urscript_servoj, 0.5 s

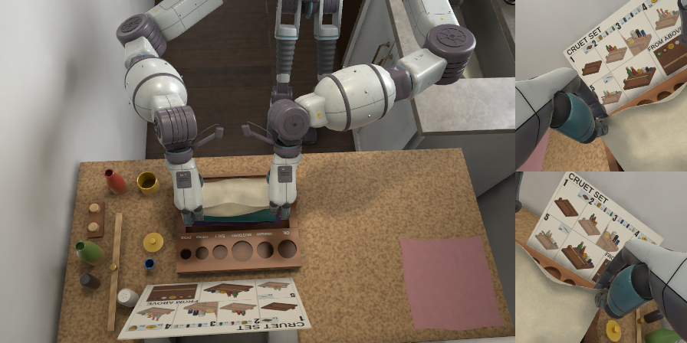R joints 94 57 -48 89 61 -72 23, 869 -422 191, 10 2 -100, 99 4 10, 0, tips 21 51 150, 29 69 153, 6 68 152. L joints 127 4 -95 76 59 -76 78, 862 -210 197, 10 0 -100, -99 -2 -10, 0, tips 21 -50 153, 30 -67 155, 6 -65 154. Torso joints 436. Base. Camera 1215 -303 1214, -40 4 -91, 3 100 3
servoj([1.6422, 0.9884, -0.8358, 1.5561, 1.0590, -1.2527, 0.3933]) # right
rq_move(255) # right
set_thumb([0.021, 0.051, 0.150]) # right
set_index([0.029, 0.069, 0.153]) # right
set_middle([0.006, 0.068, 0.152]) # right
servoj([2.2213, 0.0785, -1.6647, 1.3250, 1.0319, -1.3345, 1.3618]) # left
rq_move(255) # left
set_thumb([0.021, -0.050, 0.153]) # left
set_index([0.030, -0.067, 0.155]) # left
set_middle([0.006, -0.065, 0.154]) # left
set_torso([0.436])
set_base([0.000, 0.000, 0.0000])

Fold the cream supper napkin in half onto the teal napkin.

servoj([1.6502, 0.9839, -0.8518, 1.5428, 1.0591, -1.2417, 0.3922]) # right
rq_move(254) # right
set_thumb([0.022, 0.054, 0.149]) # right
set_index([0.029, 0.065, 0.152]) # right
servoj([2.2156, 0.0742, -1.6667, 1.3110, 1.0284, -1.3265, 1.3560]) # left
set_thumb([0.022, -0.055, 0.152]) # left
set_index([0.030, -0.063, 0.154]) # left
set_middle([0.006, -0.063, 0.153]) # left
set_torso([0.437])
